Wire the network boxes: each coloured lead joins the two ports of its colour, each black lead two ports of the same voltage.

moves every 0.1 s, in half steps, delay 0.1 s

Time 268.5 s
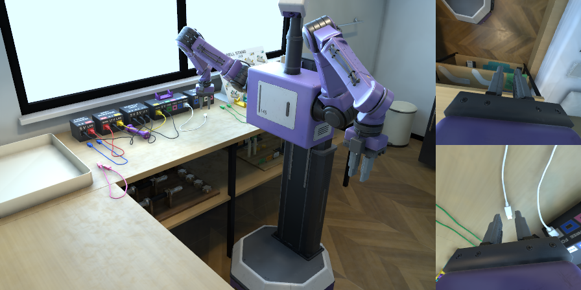C527 R480692734499600505400500496030e466586665 L595638470500600500564500423024e577559548

R500500500
R498510501
R500524500
R500540500
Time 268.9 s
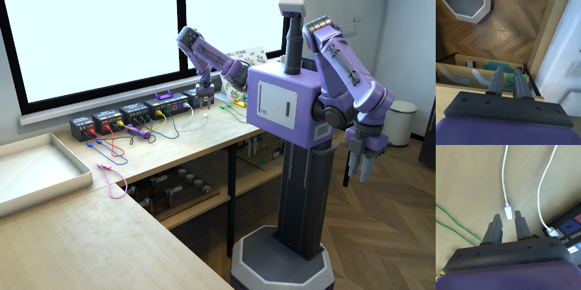C527 R480693734500600505400500496030e466586665 L595638470500600500564500423024e577559548

R500550500
R500550500
R500540500e493522519
R502524499
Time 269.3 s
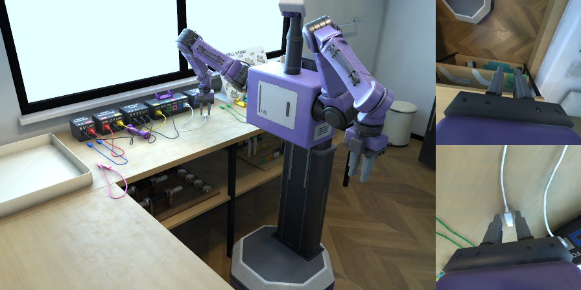C527 R480701734500600505400500496030e465589670 L595638470500600500564500423024e577559548

hold
hold
hold
R500500500500500500470
